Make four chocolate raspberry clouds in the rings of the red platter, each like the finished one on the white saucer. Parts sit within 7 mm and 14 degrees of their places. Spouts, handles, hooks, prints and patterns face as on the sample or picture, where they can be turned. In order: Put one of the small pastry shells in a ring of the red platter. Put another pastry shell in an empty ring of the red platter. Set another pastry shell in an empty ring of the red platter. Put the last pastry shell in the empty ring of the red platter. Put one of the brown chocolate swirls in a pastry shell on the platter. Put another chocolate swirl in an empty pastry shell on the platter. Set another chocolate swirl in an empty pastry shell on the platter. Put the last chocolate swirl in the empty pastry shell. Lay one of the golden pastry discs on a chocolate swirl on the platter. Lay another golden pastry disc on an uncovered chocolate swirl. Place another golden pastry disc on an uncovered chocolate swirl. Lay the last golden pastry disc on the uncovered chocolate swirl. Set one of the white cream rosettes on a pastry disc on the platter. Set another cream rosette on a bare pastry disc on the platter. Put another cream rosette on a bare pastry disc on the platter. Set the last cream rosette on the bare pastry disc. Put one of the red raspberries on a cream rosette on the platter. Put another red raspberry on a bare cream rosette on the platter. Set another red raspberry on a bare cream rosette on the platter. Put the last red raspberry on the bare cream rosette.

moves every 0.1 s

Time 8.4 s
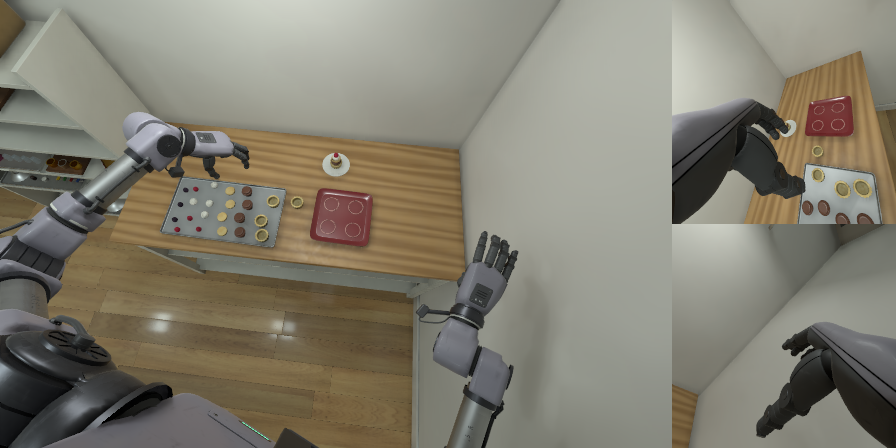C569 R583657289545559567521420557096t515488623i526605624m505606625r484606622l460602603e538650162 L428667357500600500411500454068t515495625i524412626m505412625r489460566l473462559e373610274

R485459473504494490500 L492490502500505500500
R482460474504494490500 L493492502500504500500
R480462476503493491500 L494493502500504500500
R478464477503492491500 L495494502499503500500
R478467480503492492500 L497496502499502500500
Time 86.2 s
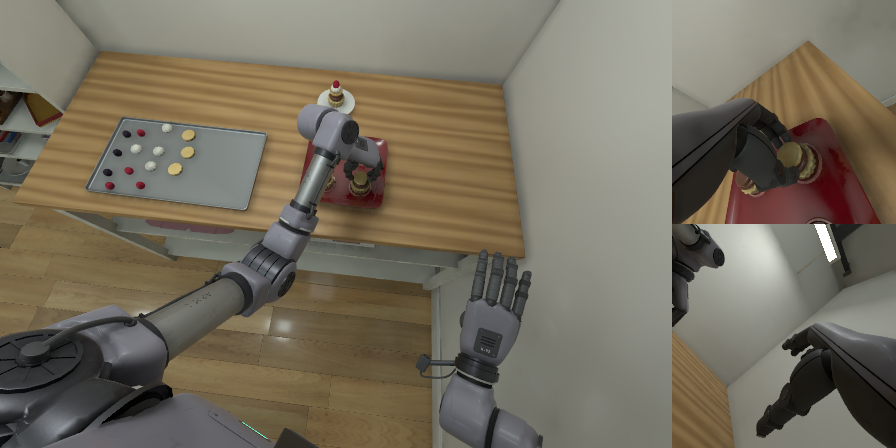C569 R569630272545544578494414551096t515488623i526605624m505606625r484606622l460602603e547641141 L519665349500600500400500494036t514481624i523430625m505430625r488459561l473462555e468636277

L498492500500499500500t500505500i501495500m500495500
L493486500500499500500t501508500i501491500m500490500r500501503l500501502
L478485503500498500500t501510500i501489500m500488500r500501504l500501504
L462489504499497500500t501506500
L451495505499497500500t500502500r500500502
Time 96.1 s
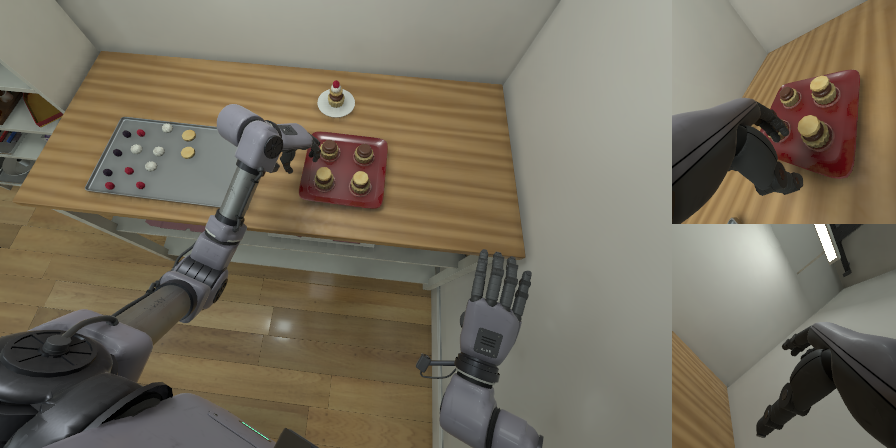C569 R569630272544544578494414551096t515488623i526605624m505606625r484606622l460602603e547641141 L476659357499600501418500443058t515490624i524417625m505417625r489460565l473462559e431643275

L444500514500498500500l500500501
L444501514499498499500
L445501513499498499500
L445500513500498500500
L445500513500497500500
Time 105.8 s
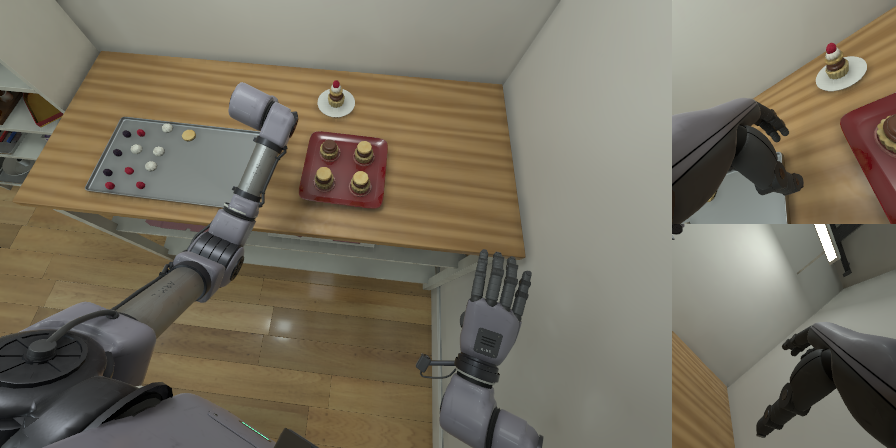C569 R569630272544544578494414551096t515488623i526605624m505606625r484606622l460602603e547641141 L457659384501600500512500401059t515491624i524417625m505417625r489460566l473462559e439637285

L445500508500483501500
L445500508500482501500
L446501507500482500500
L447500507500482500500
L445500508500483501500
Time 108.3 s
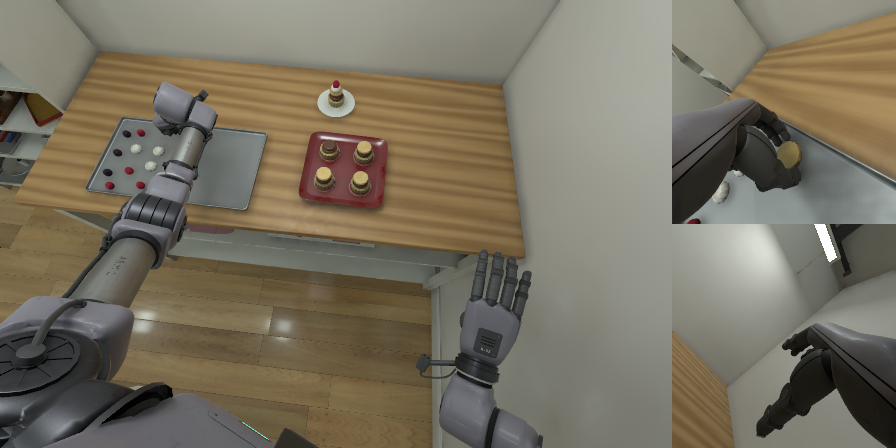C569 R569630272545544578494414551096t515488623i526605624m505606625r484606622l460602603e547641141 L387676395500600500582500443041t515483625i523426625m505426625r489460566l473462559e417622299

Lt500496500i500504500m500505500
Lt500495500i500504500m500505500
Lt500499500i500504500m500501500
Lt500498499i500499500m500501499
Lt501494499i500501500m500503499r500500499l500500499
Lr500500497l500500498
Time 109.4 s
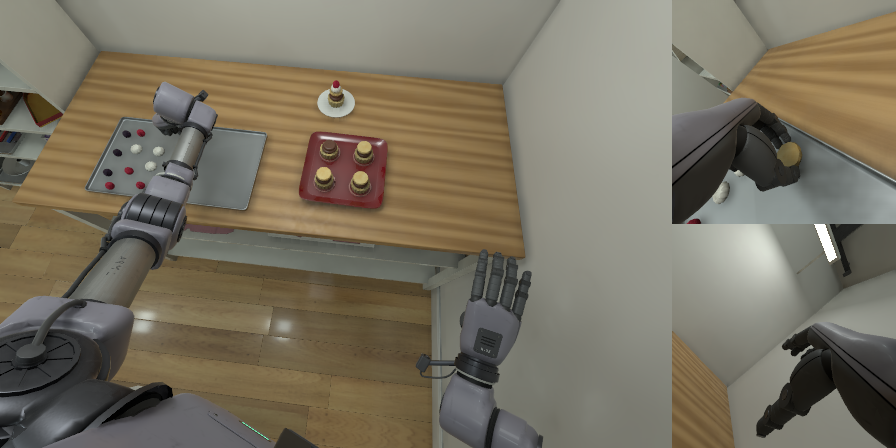C569 R569630272545544578494414551096t515488623i526605624m505606625r484606622l460602603e547641141 L387676395500600500582500442034t515480624i522431625m505431625r489460561l473462556e416621299

L511472499500503500500
L521467497500504500500
L535470496500504500500
L545478494499505500500
L552485493499505500500
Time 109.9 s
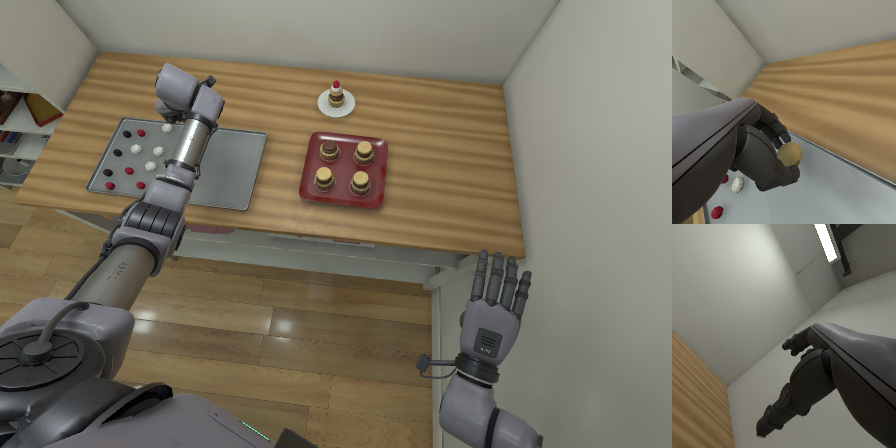C569 R569630272545544578494414551096t515488623i526605624m505606625r484606622l460602603e547641141 L400661393500600500577500437033t515479624i522431625m505431625r489460561l473461555e416625295

L553491492500505500500
L555496492500505500500
L554499492499505500500
L556499493499506499500
L555500493500506499500
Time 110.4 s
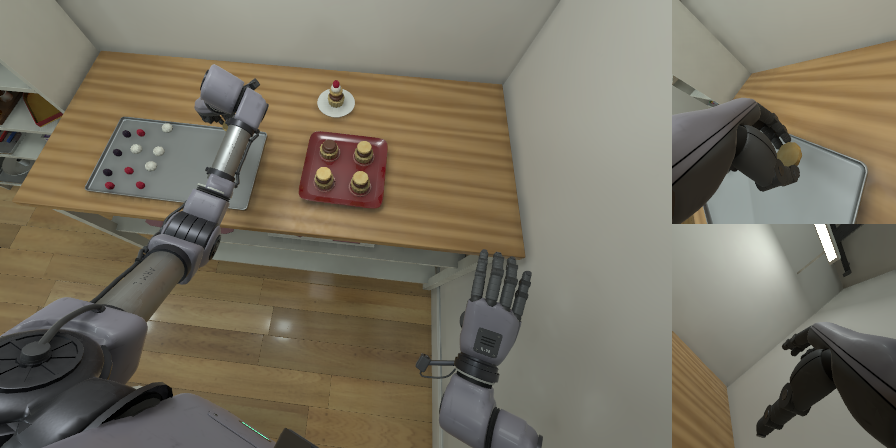C569 R569630272545543578494414551096t515488623i526605624m505606625r484606622l460602603e546641141 L429659389500600500571500430033t515479624i522431625m505431625r489460561l473461555e432631293

L554501493500505500500
L554501492500505500500
L554500493499505500500
L554500493499505500500
L555500492500505500500
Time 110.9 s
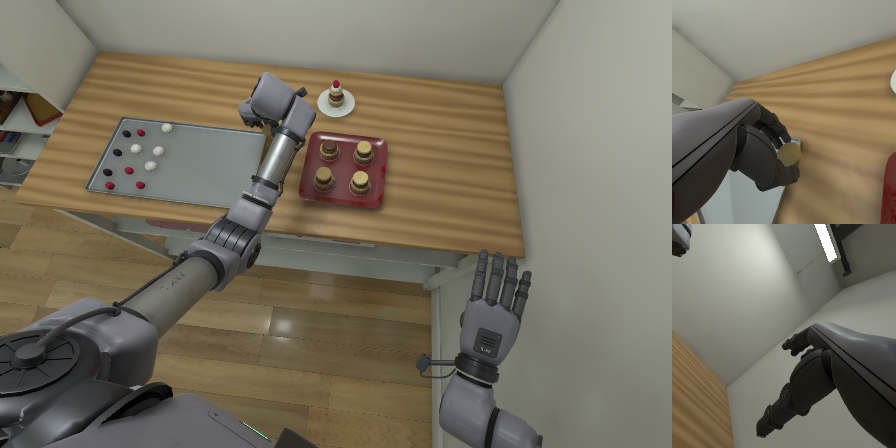C569 R569630272545543578494414551096t515488623i526605624m505606625r484606622l460602603e546641141 L457659385499600499564500423033t515479624i522431625m505431625r489460561l473461555e452632290

L555501492500505499500
L555501492500505499500
L554500493500506500500
L551500493500505500500
L547500493500504499500
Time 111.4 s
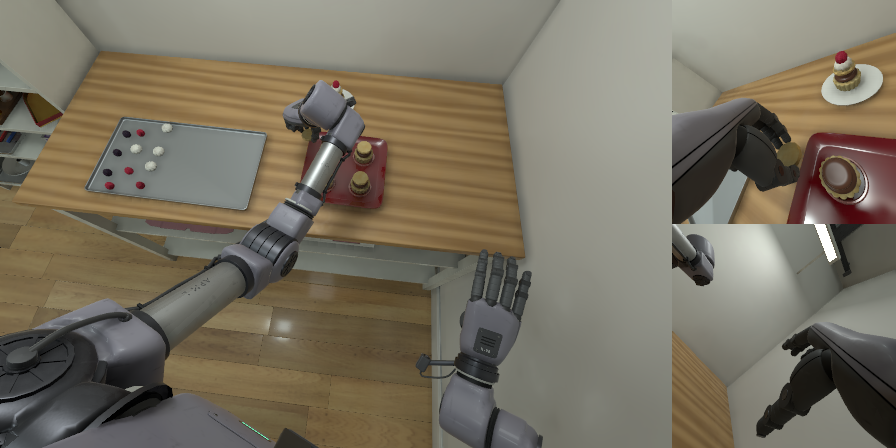C569 R569630272545543578494414551096t515488623i526605624m505606625r484606622l460602603e546641141 L485659380499600500557500418033t515479624i522431625m505431625r489460561l473461555e471628285

L538500494500504499500
L527500496500503500500
L513501499
L504500500
hold
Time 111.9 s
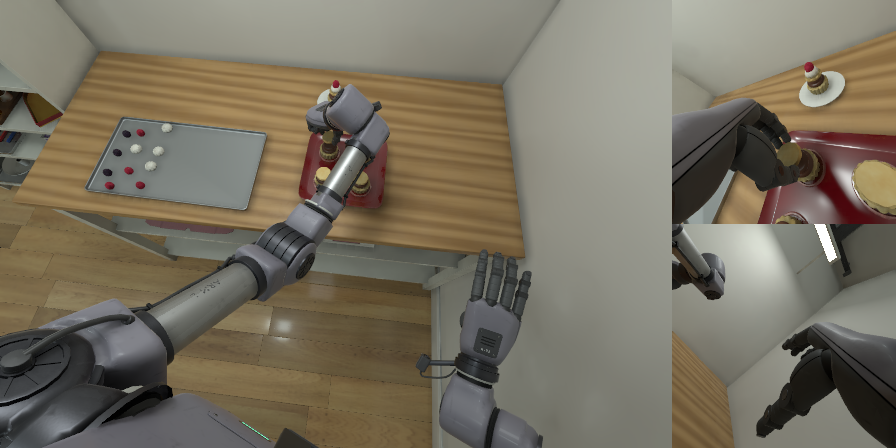C569 R569630272545544578494414551096t515488623i526605624m505606625r484606622l460602603e546641141 L497659379500600500554500416033t515479624i522431625m505431625r489460561l473461555e478625284

hold
L499506499
L499512499
L499515499
L500513499
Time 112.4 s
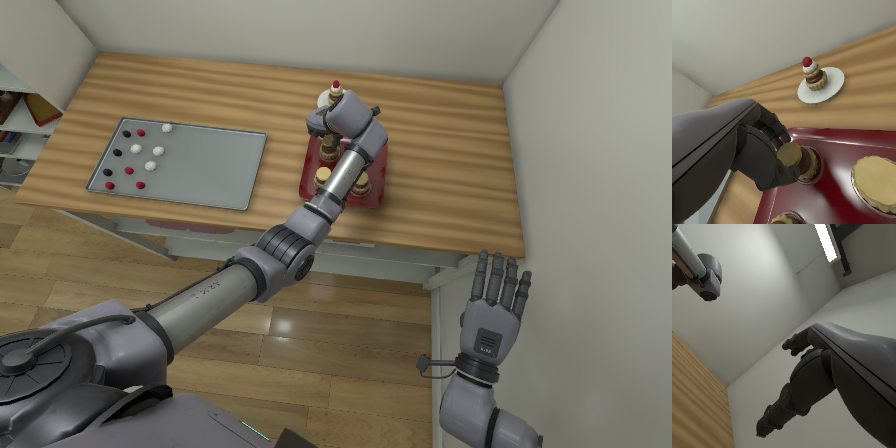C569 R569630272545544578494414551096t515488623i526605624m505606625r484606622l460602603e547641141 L497663378500600499553500415033t515479624i522431625m505431625r489460561l473461555e477626284

L500510500
L500506500
hold
hold
Lt499497500i500501500r500499499l500500499
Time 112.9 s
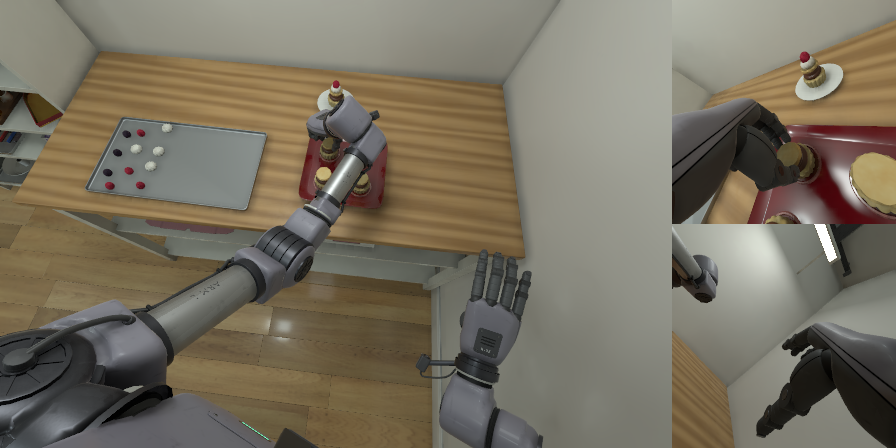C569 R569630272545544578494414551096t515488623i526605624m505606625r484606622l460602603e547641141 L497665378500600500553500416033t515479624i522431625m505431625r489460561l473461555e477627283

L500500500500499500500t500499500m500501500r500499500l500500499
Lt500501500i500499500m500499500r500501500l500500501
L500500500500498500500r500501501l500500501
Lt500501500i500498500m500498500
L499498500500499500500t500501500
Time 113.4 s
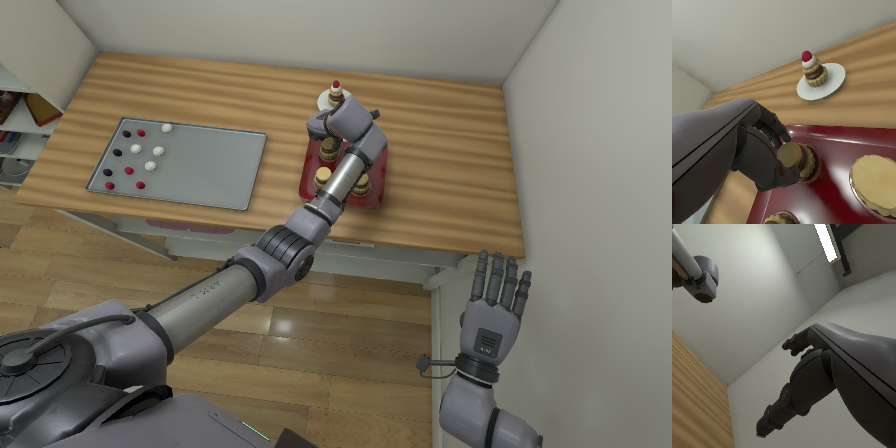C569 R569630272545544578494414551096t515488623i526605624m505606625r484606622l460602603e546641141 L497665378500600500555500417036t515481624i523429625m505430625r489460561l473461556e477626283

L497492500500499500500t500503500i500497500m500497500
L493486500t500506500i501493500m500492500r500500501l500500501
L479485501t500505500m500492500r500500503l500501502
L463489501500499500500t500502500i500495500r500500504l500501503
L451495501500498500500
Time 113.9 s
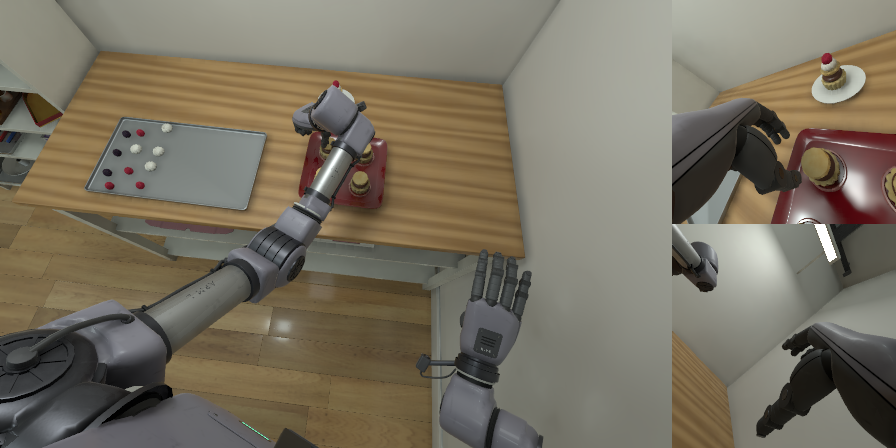C569 R569630272545544578494414551096t515488623i526605624m505606625r484606622l460602603e547641141 L486659378500600500557500418049t514486624i523422625m505421625r489460565l473462558e473629284

L445498501r500500502l500500502
L445500501500499500500
L446500501500499500500
L446500501500498500500
L444500501
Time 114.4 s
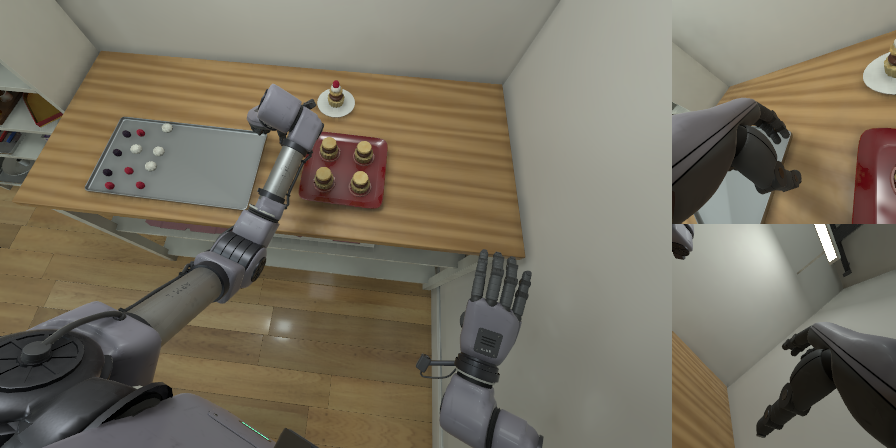C569 R569630272544544578494414551096t515488623i526605624m505606625r484606622l460602603e547641141 L457659379500600500559500419049t515485624i523422625m505421625r489460566l473462559e452636284

L444501501500498500500
L444500501
L446500501500499500500
L446500502500498500500
L445500502
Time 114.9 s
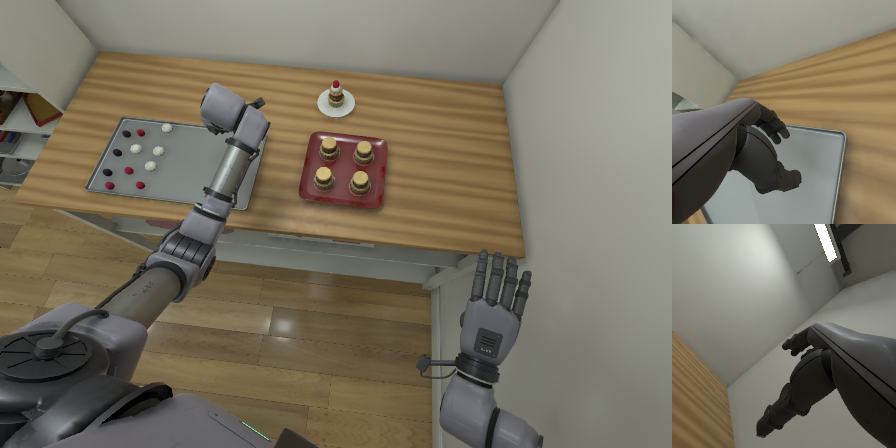C569 R569630272544544578494414551096t515488623i526605624m505606625r484606622l460602603e547641141 L428660380501600500561500421049t515485624i523422625m505421625r489460566l473462559e426637285

L445500501
L444500500500499500500
L445500501500498500500
L444500501
L444500501500498501500
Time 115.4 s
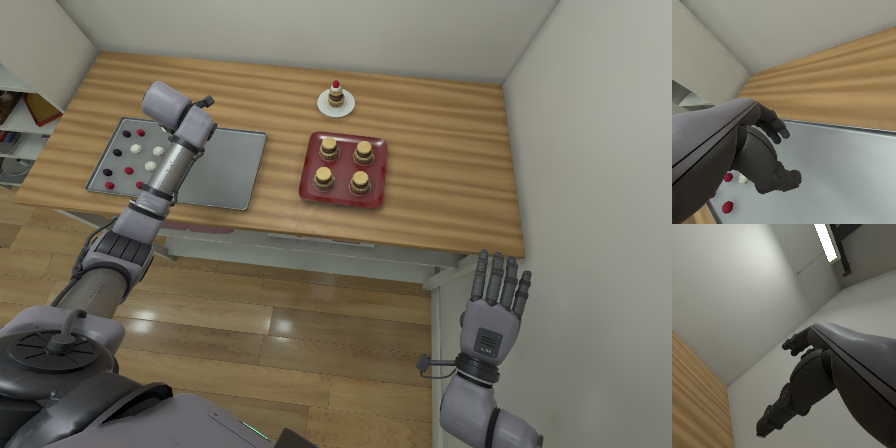C569 R569630272544544578494414551096t515488623i526605624m505606625r484606622l460602603e547641141 L399660381501600500563500422049t515485624i523422625m505421625r489460566l473462559e399628282

L445500501
L445500501500498500500
L446500501
L445500501
L445501501501499500500
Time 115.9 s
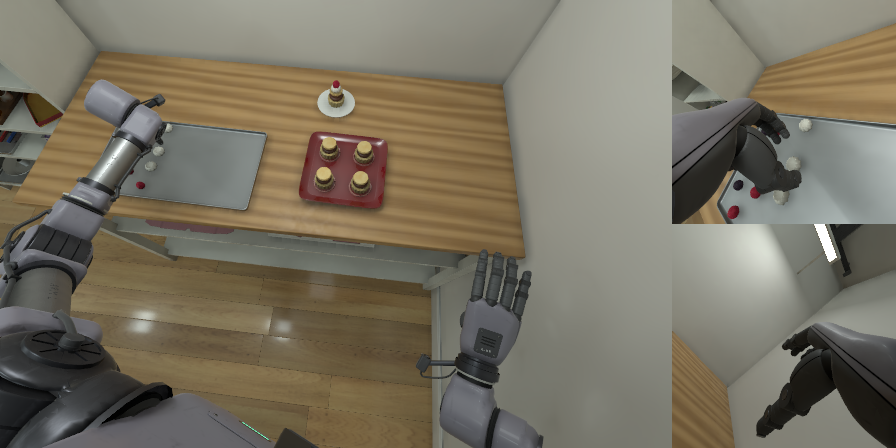C569 R569630272544544578494414551096t515488623i526605624m505606625r484606622l460602603e547641141 L371660382501600500565499424049t515485624i523422625m505421625r489460566l473462559e381614280

L445503501501498500500
L451509501
L458515501500499501500
L473519500500499501500
L488520500
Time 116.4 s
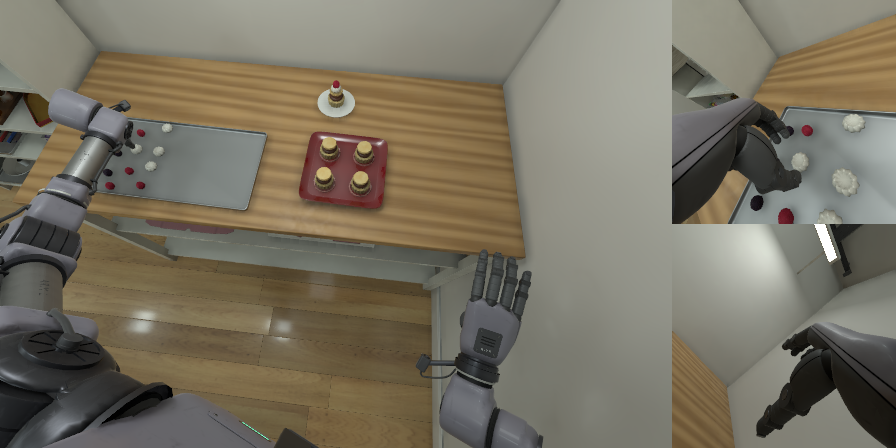C569 R569630272545544578494414551096t515488623i526605624m505606625r484606622l460602603e547641141 L349666382501600500566500425049t515485624i523422625m505421625r489460566l473462560e379610282

L497513500
hold
L500501500
hold
Lt500498501i500501501m500502500
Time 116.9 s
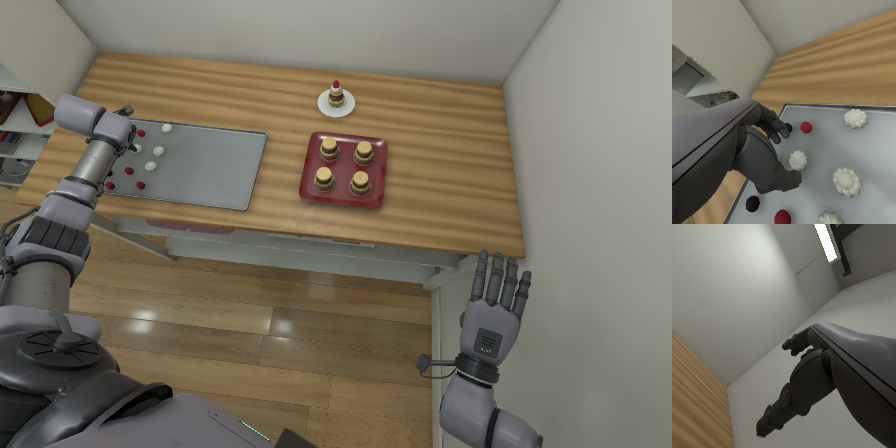C569 R569630272545544578494414551096t515488623i526605624m505606625r484606622l460602603e547641141 L349669382500600500566500425049t515485624i523422625m505421625r489460566l473462560e381612283

L500507500t500495501i500504501m500505500
L499514500t500495500i500505500m500505500
L500518500t500495500i499506500m500505500
L500517500t500495500i499506500m500505500
L500512500t500495500i500505500m500505500
